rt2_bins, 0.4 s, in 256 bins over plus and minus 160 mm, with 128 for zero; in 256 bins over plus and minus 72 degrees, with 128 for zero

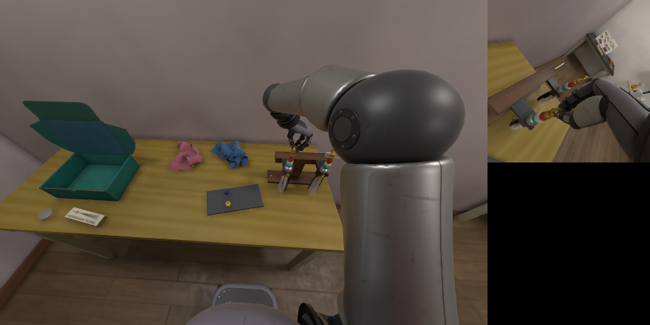R 545 -156 309, 0 1 -100, 9 -100 -1, 3, tips 12 30 104, 17 42 105, 4 48 105, -11 41 102. Base. Camera 129 3 693, 65 3 -76, 5 -100 0

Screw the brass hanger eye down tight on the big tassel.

0 128 128 131 128 128 182 230 127 119 130 128 135 130 128 133 129 128 130 128 128 128 128
